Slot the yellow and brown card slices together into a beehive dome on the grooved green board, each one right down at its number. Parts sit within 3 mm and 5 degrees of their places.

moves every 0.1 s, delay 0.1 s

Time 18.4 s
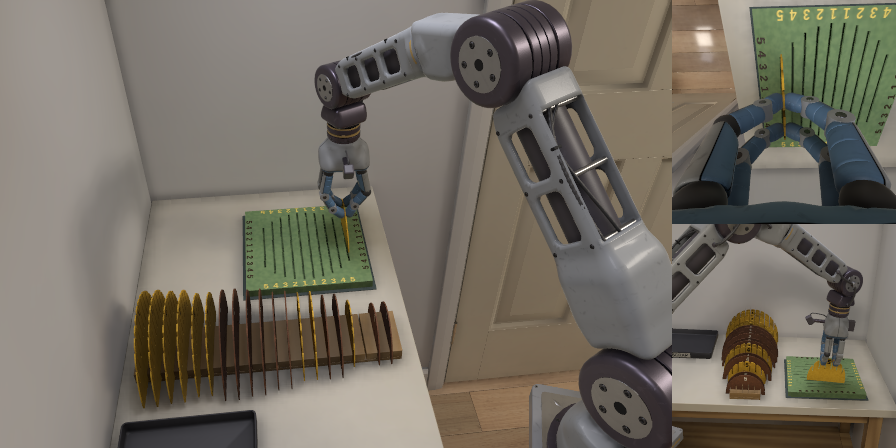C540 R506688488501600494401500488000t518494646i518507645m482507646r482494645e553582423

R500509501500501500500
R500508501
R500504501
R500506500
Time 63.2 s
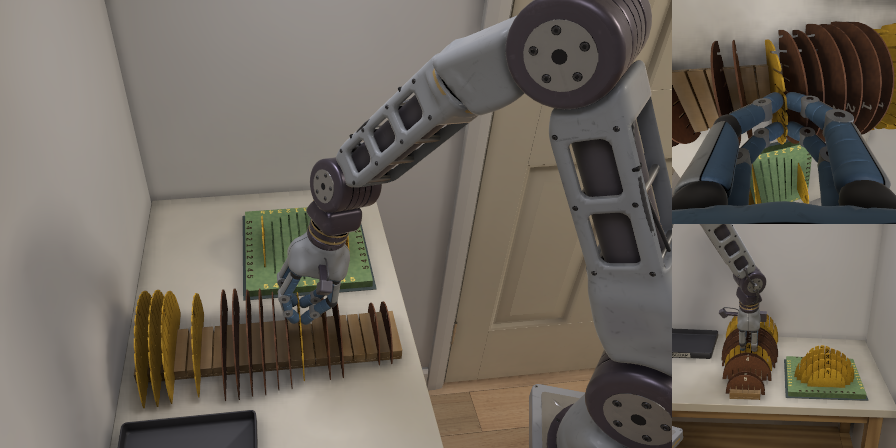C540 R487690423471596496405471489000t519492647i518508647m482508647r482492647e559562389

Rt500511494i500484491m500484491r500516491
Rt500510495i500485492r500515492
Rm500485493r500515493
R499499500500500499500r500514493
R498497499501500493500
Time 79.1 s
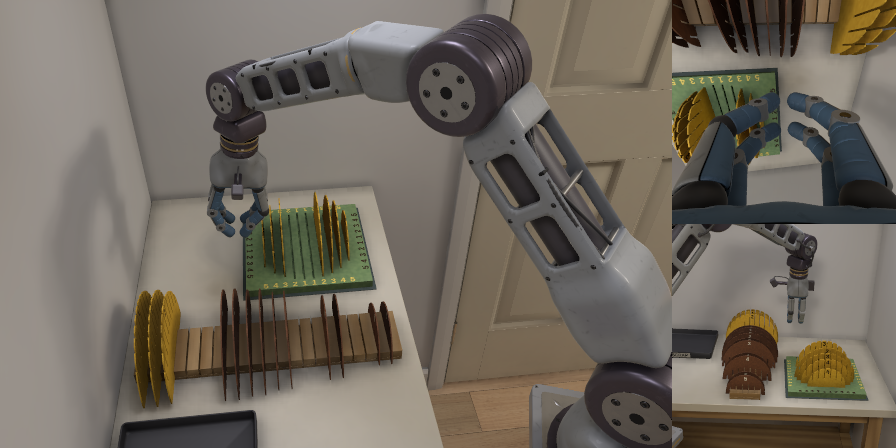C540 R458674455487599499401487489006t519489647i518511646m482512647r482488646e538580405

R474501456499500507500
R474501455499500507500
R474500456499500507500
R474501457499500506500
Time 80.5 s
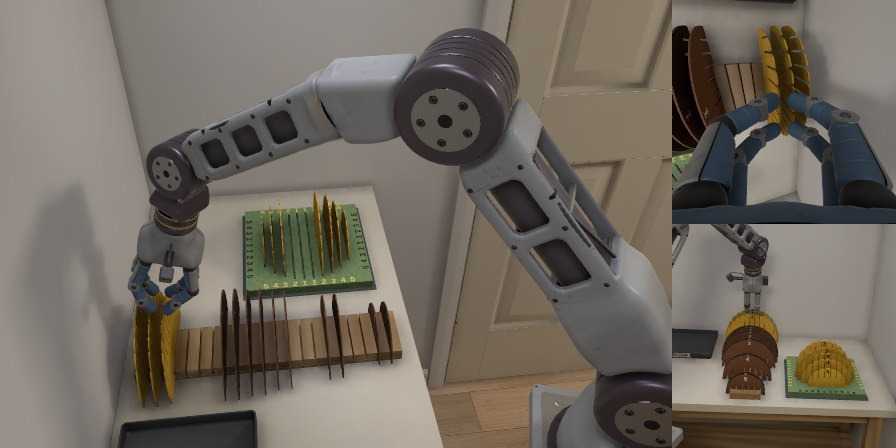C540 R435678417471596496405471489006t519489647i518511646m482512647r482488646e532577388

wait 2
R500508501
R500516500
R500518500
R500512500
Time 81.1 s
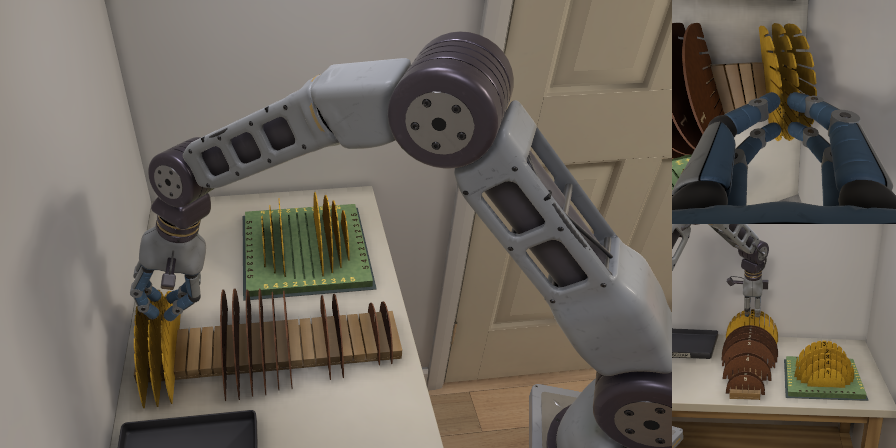C540 R435682417471596496405471489006t519489647i518511646m482512647r482488646e531578388

R500507500
hold
Ri500501501m500501500
hold
R499501500t500502500i500500501m500499500r500501500
Rt500506499i500496500m500496500r500504500
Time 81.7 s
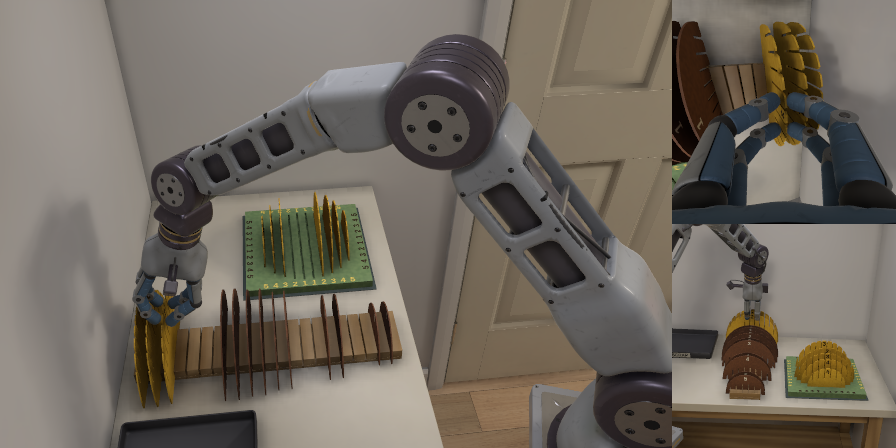C540 R435684417471595496405470489006t519489647i518511646m482510646r482488646e530579389

Rt500506499i500496500
Rt500505500i500496500m500496500r500504500
Rt500499500i500501500m500501500r500504500
R500501500t500501499i500498499m500498499r500501499
Rt499506497i500492496m500492496r500507497
Rt499511495i500485493m500485493r500512494
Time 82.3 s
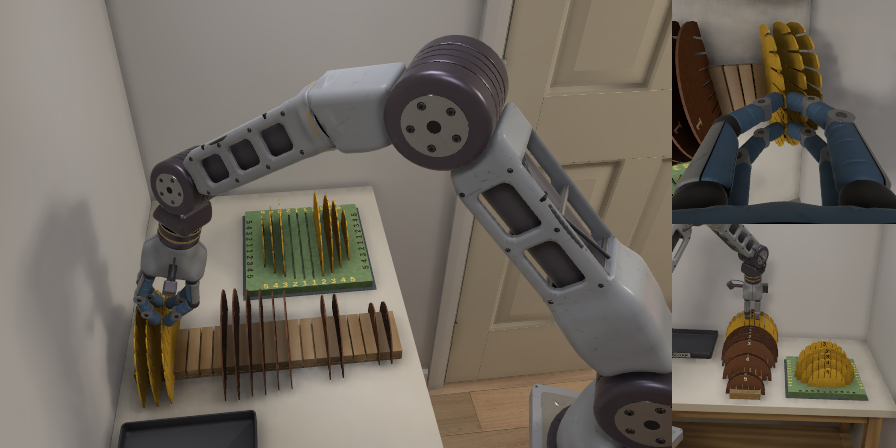C540 R435684417471596496405470489001t519492647i518509647m482509647r482492647e530579389

Rt500512494i500483492m500483492r500515492
hold
R499499500500501499500t500511495
R498497500501500492500r500514494
R497495500502500484500
R497495500503500481500
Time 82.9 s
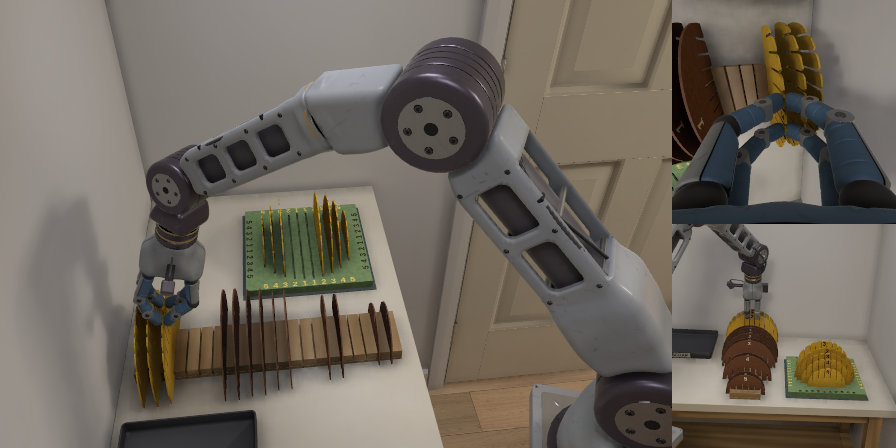C540 R435684417475597497404475489000t519494646i518507646m482507646r482494645e528580389

R497494500503500482500
R498488500502500488500
R499484500
R500488499
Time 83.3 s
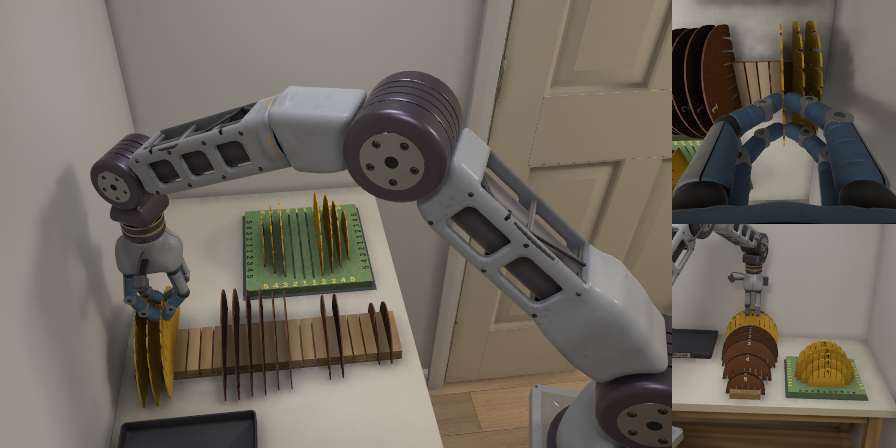C540 R434681417499600500401499488000t518493646i518506646m482506646r482493646e520589388

hold
R500500500i500486493m500486493r500515492
hold
R500498500
R501487500
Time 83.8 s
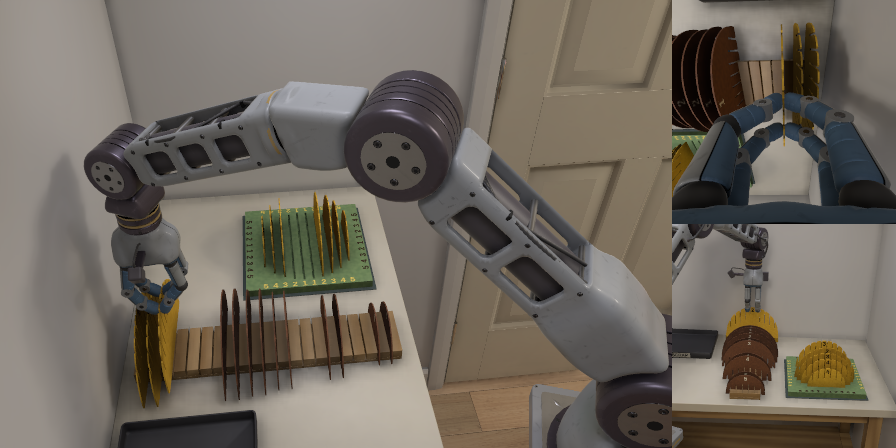C540 R434678417500600500401500488000t518493646i518506646m482506646r482493646e520588388

R503474502
R511463506
R519459510499500500500
R530461515
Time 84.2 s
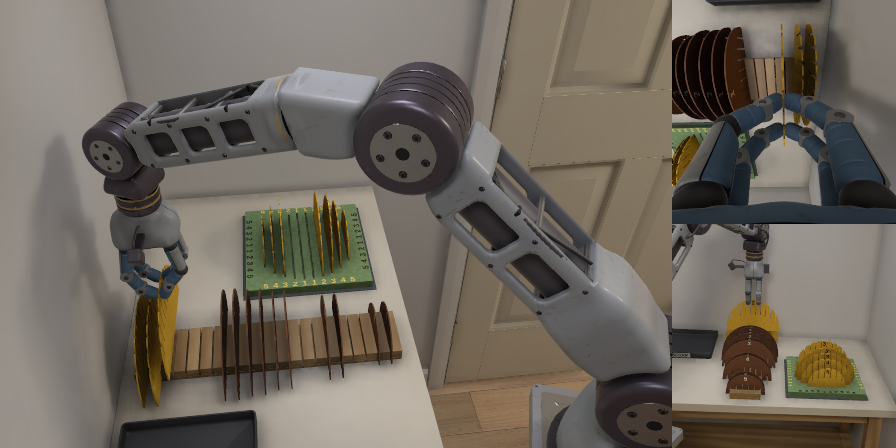C540 R436668418500600500401500488000t518493646i518506646m482506646r482493646e523585388

R538469519499500499500
R543476521499500499500
R545482523498500499500
R546486525
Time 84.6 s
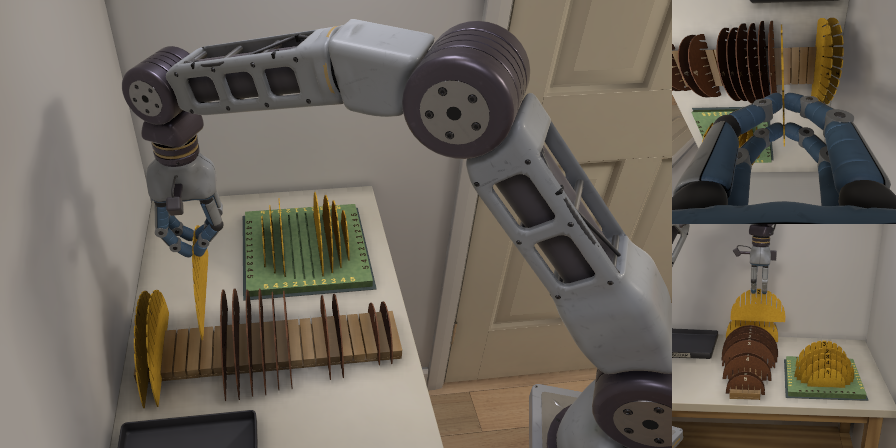C540 R452654426500600499401500488000t518493646i518506646m482506646r482493646e536574389

R546491527499500500500
R543496531499500500500
R538502536
R530510541499500499500
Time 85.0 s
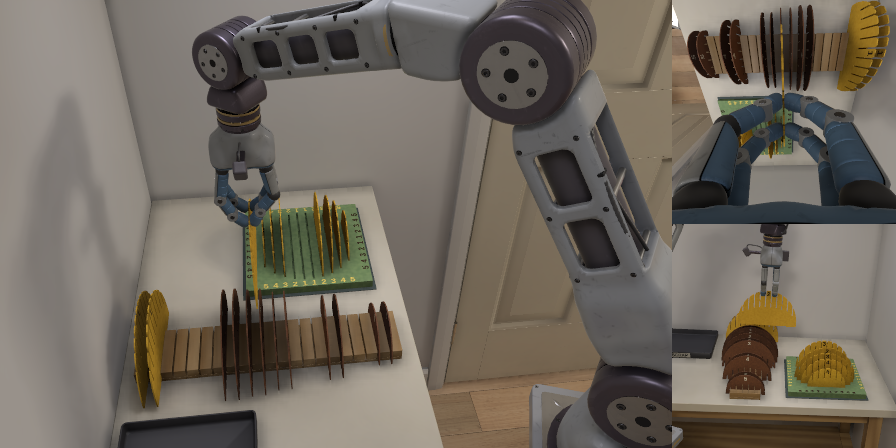C540 R471650437500600497401499488000t518493646i518506646m482506646r482493646e550567391

R523516544t500512494i499486494m499487494r499515492
R514524545499500499500
R506527545
R500531545499500500500
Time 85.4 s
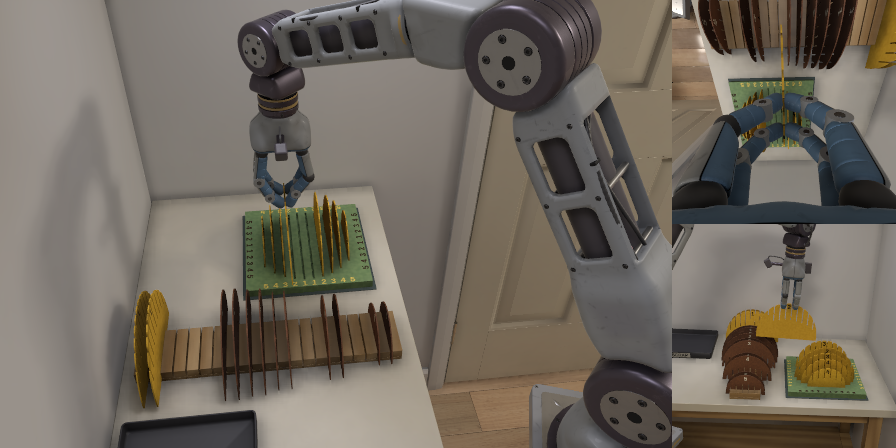C540 R481656456500600495401500488000t518494646i518506646m482506646r482493646e551569400

R497532543
R495532542
R495530539500499500500
R496525532
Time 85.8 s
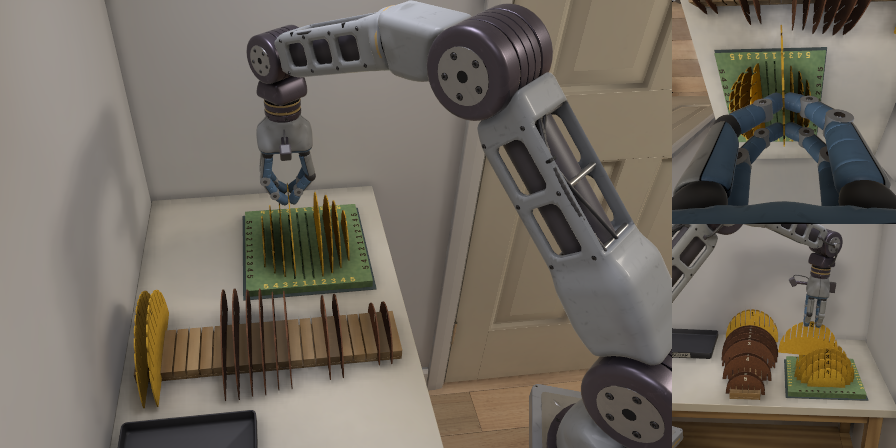C540 R480670475501600494401500488000t518494646i518506646m482506646r482493646e544581415

R497518523
R498509513
hold
hold
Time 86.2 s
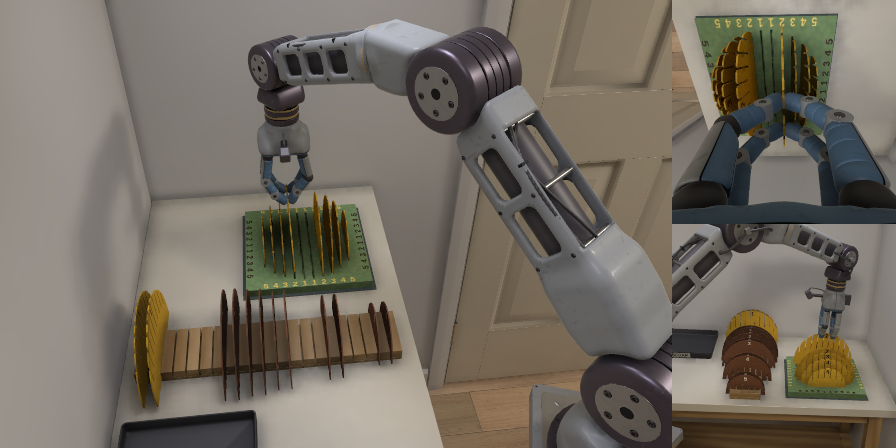C540 R479678485501600493401500487000t518494646i518506646m482506646r482493646e540590423

hold
hold
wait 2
R500499499
hold
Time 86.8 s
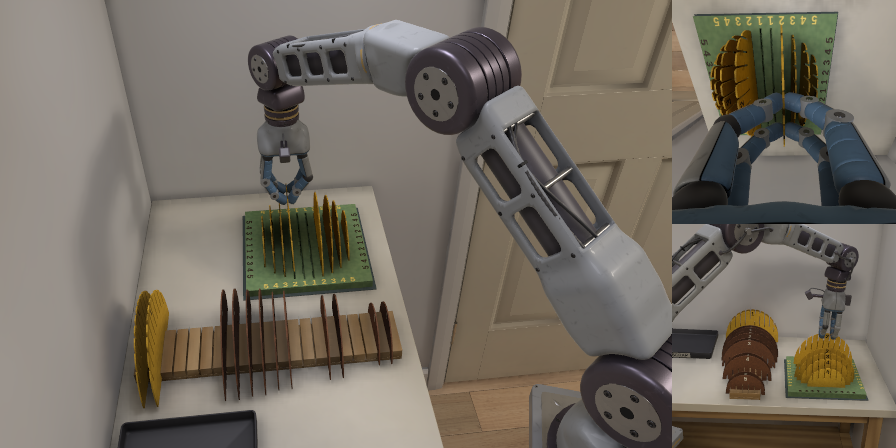C540 R479678485501600494401500487000t518494646i518506646m482506646r482493646e540590423

hold
hold
R499503500
R499506500
R500509500
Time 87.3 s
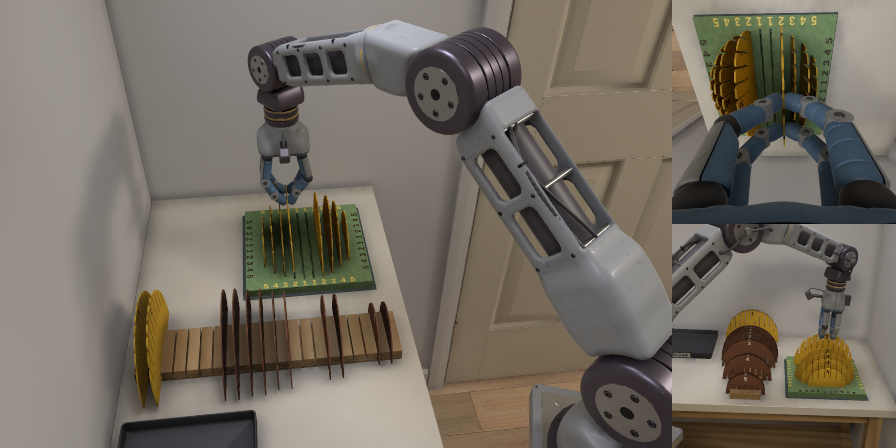C540 R479679485501600494401500487000t518494646i518506646m482506646r482493646e540590422

R500509501
R500508503t501512494i499486493m499487494r499515492
R500506504i499486493m499487494r499515492
R501507501502500500500i499486493m499487494r499515492
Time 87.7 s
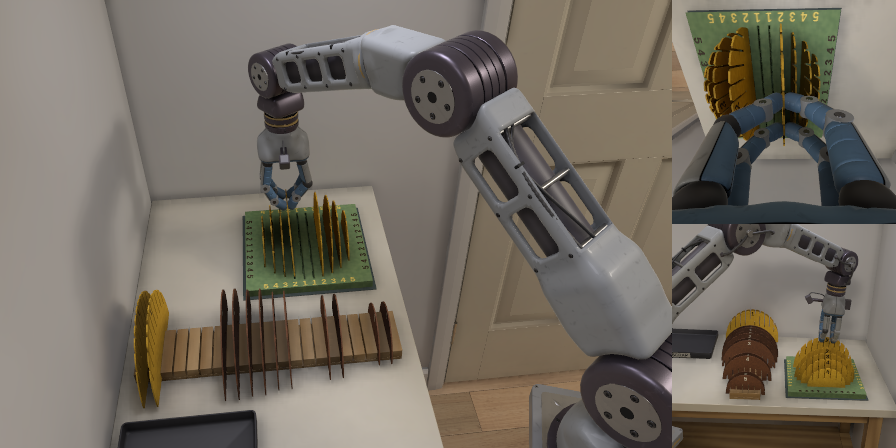C540 R479682486501600494401500487000t519494646i518506646m482506646r482493646e540592423

R501507497504500500500i499486494m499487494r499516492
R502506495504500501500t500512494i499486494m499487494r499516492
R503505495503500501500i499486494m499487494r499516492
R502503497i499486494m499487495r499515492
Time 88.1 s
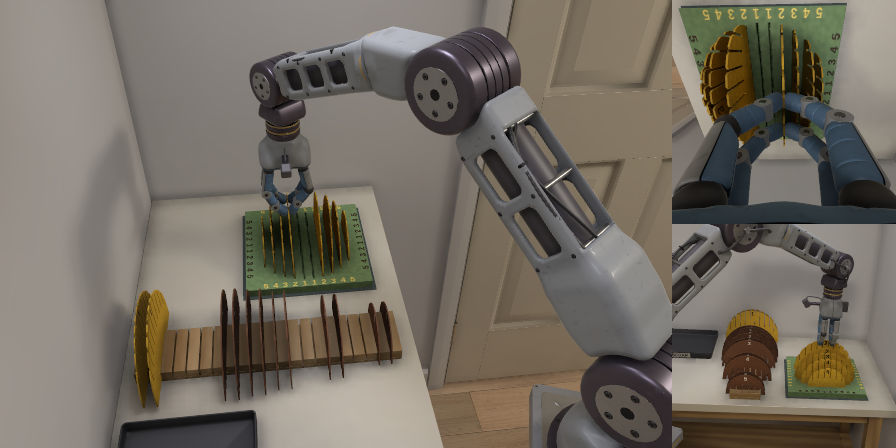C540 R479684485500600498401500487000t519494646i518506646m482506646r482493646e540590422

Ri499486494m499487495r499515492
hold
Ri499486493m499487494r499515492
Rt500509496i499489496m499490496r499512495
Rt500503499i500496499m500497499r500504499
R500501500t500499500i500501500m500501500r500499500
hold
R500499500i500501500m500501500
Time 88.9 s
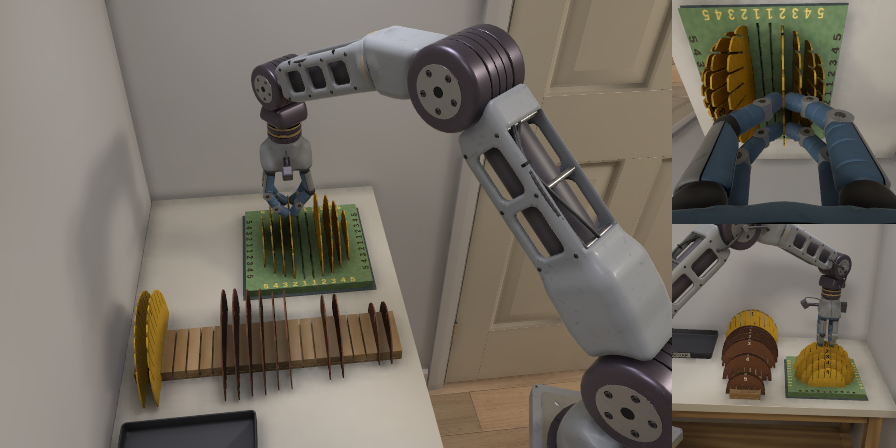C540 R480684484500600499401499487000t519492647i518508646m482507646r482492646e541588421

R500489499t500499500i500501500m500501500r500499500
R498477497i500501500m500501500
R492469490t500499499
R485471480t500499500i500501500m500502500
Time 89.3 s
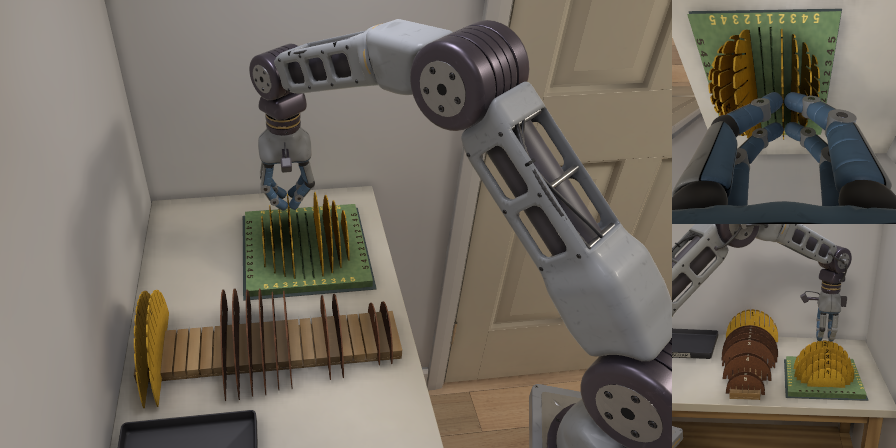C540 R479678483500600499401499487001t519491647i518509646m482508646r482491646e541587420

R477480469500501501500t500498500i500501500r500499500
R472491463500501502500i500501500
R470497460500500503500i500501500r500499500
R470499459500500503500
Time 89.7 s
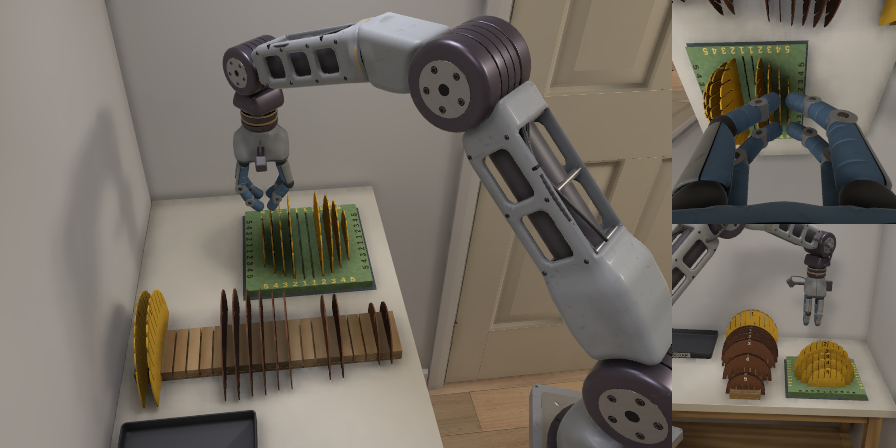C540 R469671469498600499401498488004t519489646i518510646m482510646r482490646e540583412

R470499458500500503500
R470500458499500503500
R470499459499500504500
R470498459
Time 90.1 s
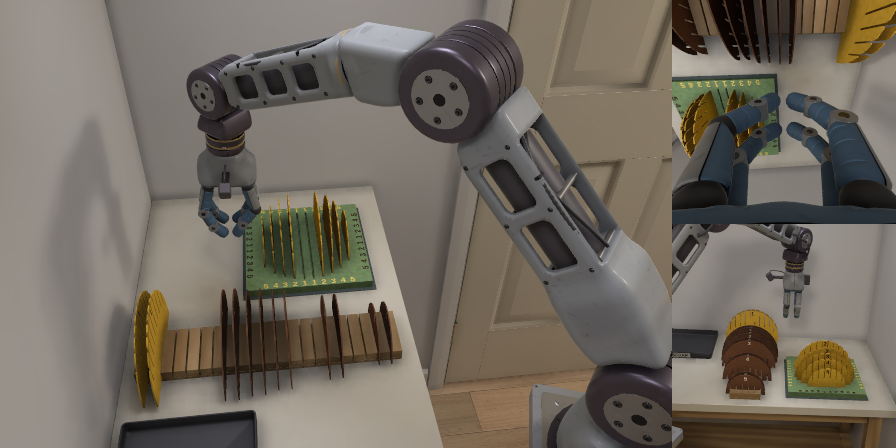C540 R456671451493600499401493488005t519489646i518510646m482510646r482490646e536581404

R470498459500500503500
R469500459500501503500
R470499459499501504500
R470500459499500503500
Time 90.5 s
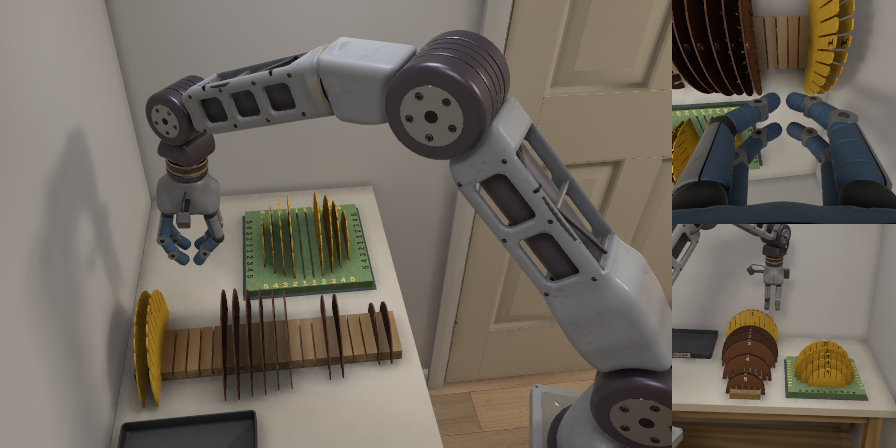C540 R443670434489599499401489489005t519489646i518510646m482510646r482490646e531580396

R472504462500500503500
R475511466500500502500
R483516477
R491518488
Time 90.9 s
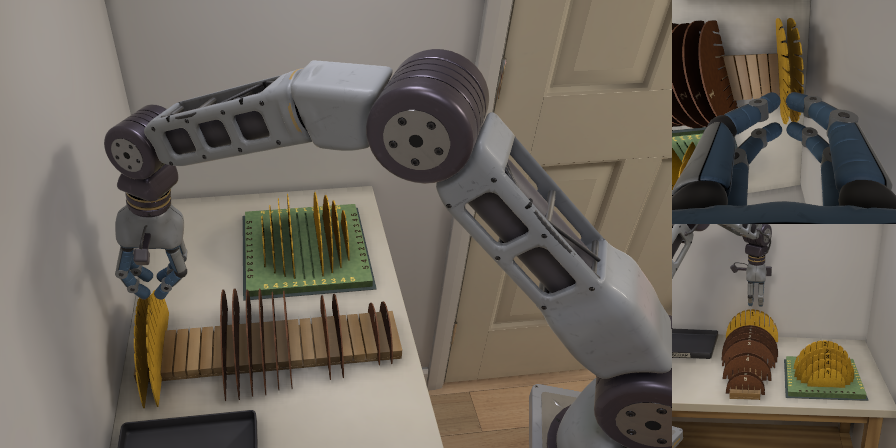C540 R431673418486599499402486489005t519489646i518510646m482510646r482490646e526583389

R497513496
hold
hold
hold
R500507500
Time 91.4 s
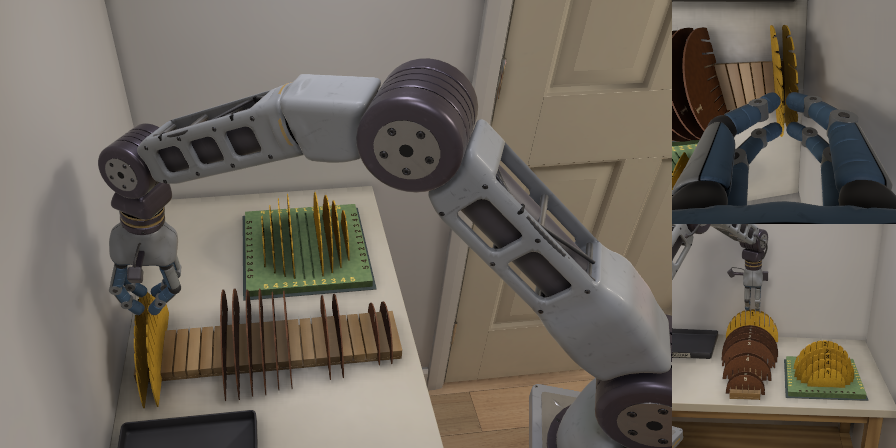C540 R430677416485599498402485489005t519489646i518510646m482510646r482490646e523585388

R499514500
R499515500
R499511500
R500507500
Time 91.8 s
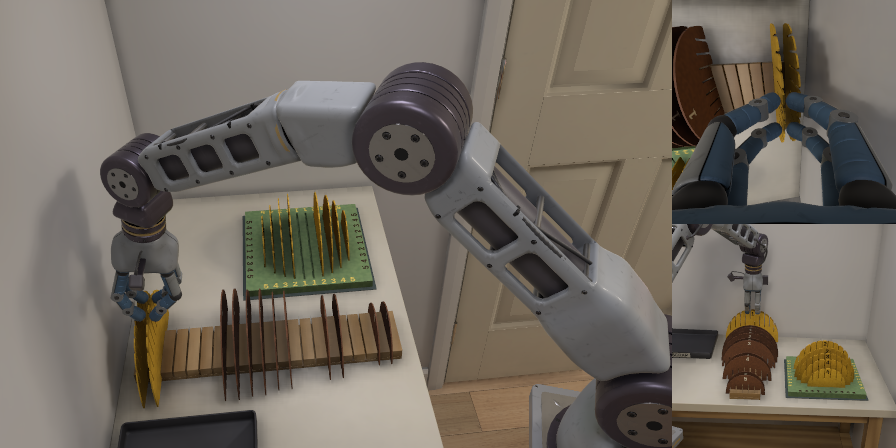C540 R429681416485599498402485489005t519489646i518510646m482510646r482490646e522586388

hold
Rm500501501
Ri500502501m500502501
Rt499501500i500500501m500500501r500501500
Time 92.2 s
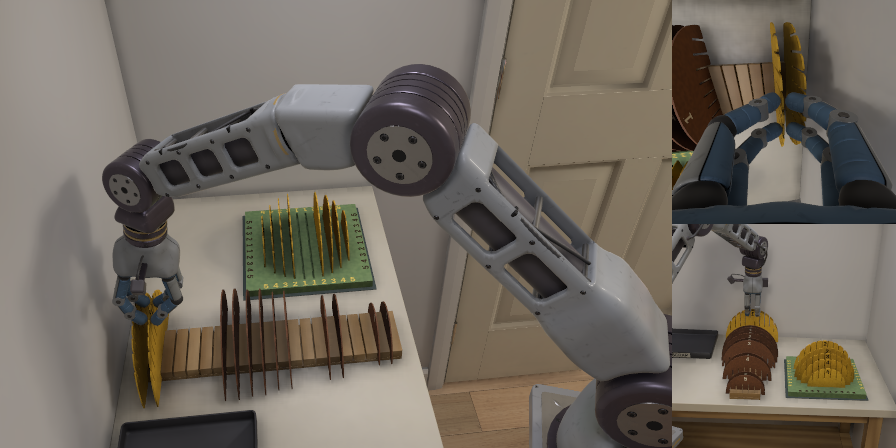C540 R430683416485599498402485489004t519489646i518510646m482510646r482490646e522587388

Rt499505500i500496500m500496500r500504500
Ri500496500
Rt500505500i500495500m500495500r500505500
Rt500502499i500497499m500497499r500503499
Rt500506497i500491496m500490496r500508496
Rt500510495i500485492m500485492r500514493
Rt500511494i500484491m500483491r500516492
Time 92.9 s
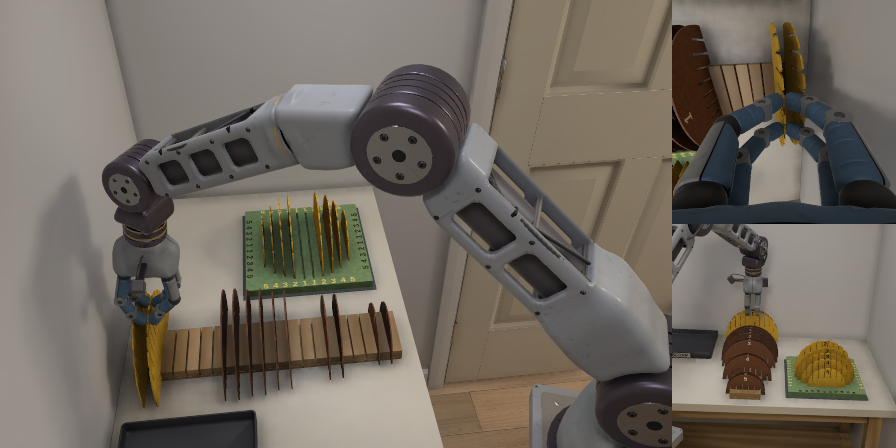C540 R429683416485599498402485489000t518493647i518507647m482507647r482493646e522587388

Rm500484492
Rm500485492
R499499500500500499500i500485493r500515493
R498497500501500492500
R498494500502500486500
R498487499501500489500
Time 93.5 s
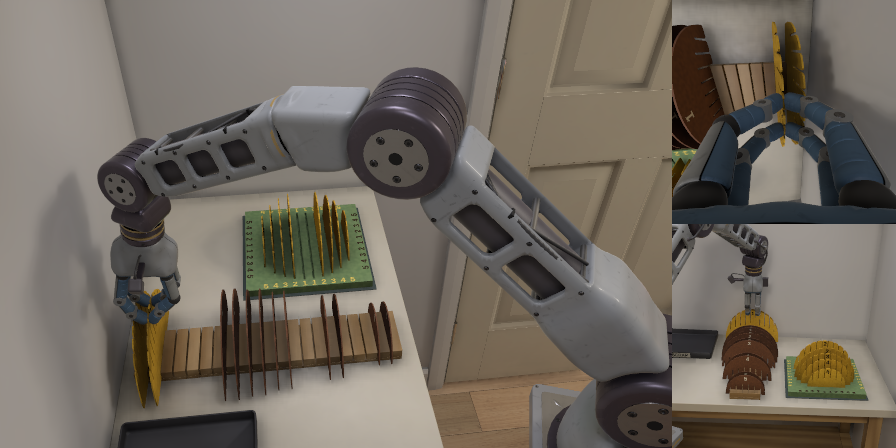C540 R429683416490600499401490489000t518493646i518506646m482506646r482493646e520589388

R499481500
R500485500
hold
hold
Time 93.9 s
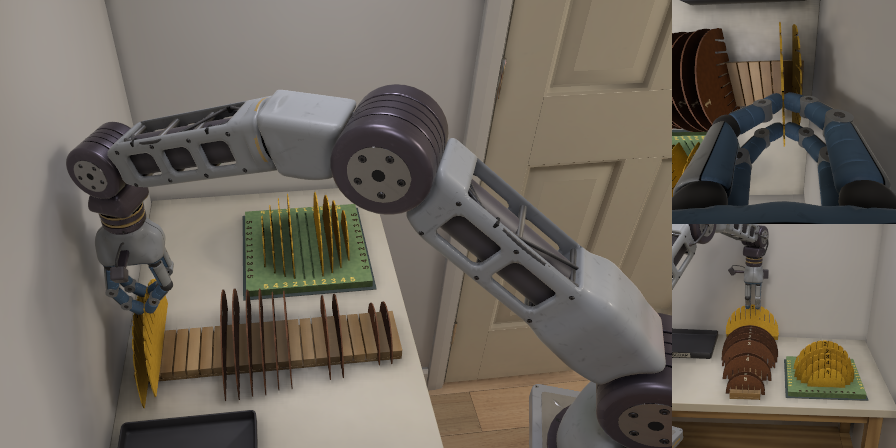C540 R429677416500600500401500489000t518493646i518506646m482506646r482493646e517592388

hold
R501488501
R503475503
R509463507
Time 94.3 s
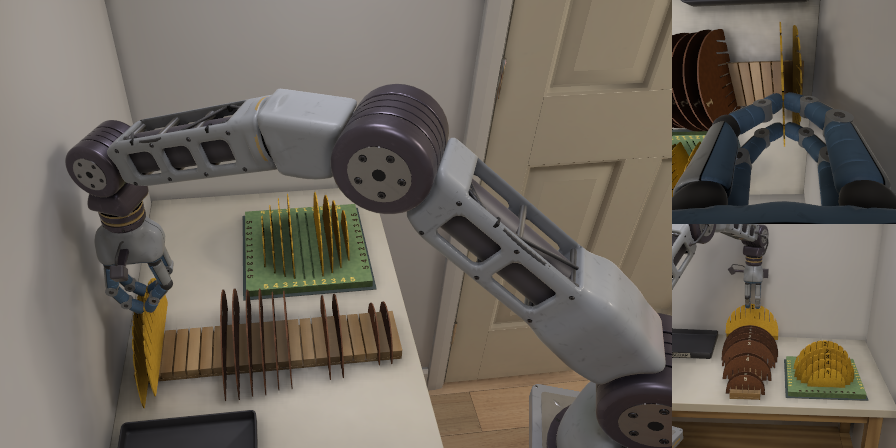C540 R429675416500600500401500489000t518493646i518506646m482506646r482493646e517592388

R516461513
R525463520
R532472525499500499500
R537479529
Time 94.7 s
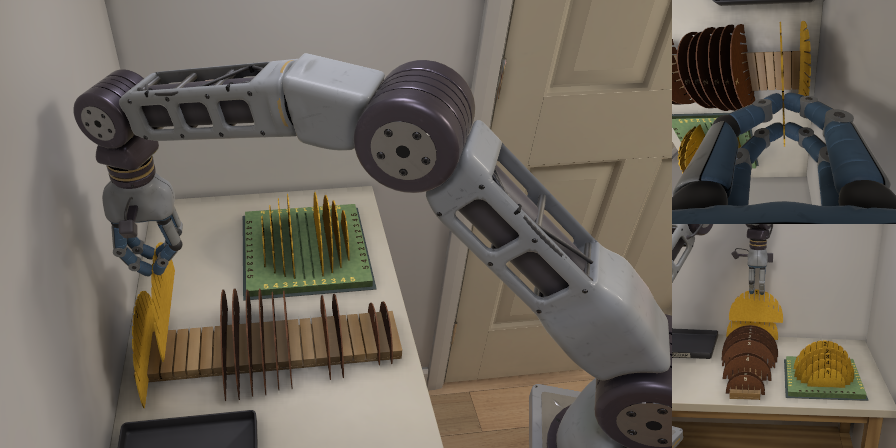C540 R436659421499600500401499489000t518493646i518506646m482506646r482493646e524585389

R539485531499500499500
R540488531499500500500
R540491532499500500500
R541492532499500499500
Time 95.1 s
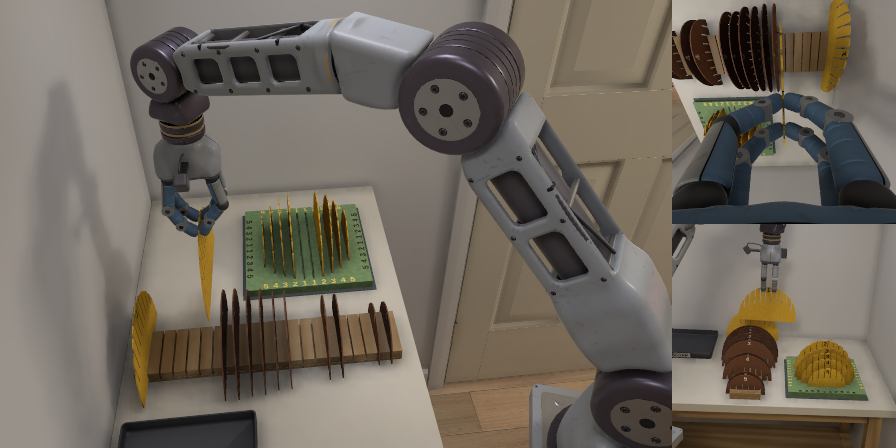C540 R452652434500600498401500489000t518493646i518506646m482506646r482493646e536576393

R541493532499500499500
R540493532499500500500
R539495533
R537501535499500499500
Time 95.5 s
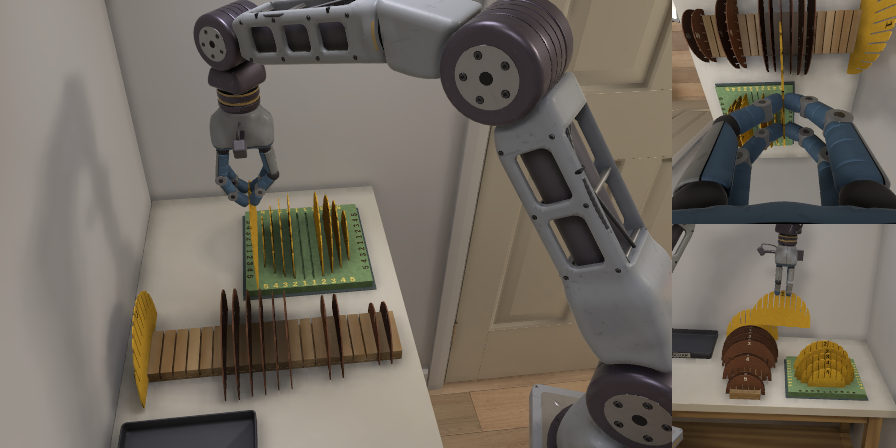C540 R470649448500600497401499489000t518493646i518506646m482506646r482493646e546571397

R534507537499500499500
R528517538
R522524538499500500500
R514532537
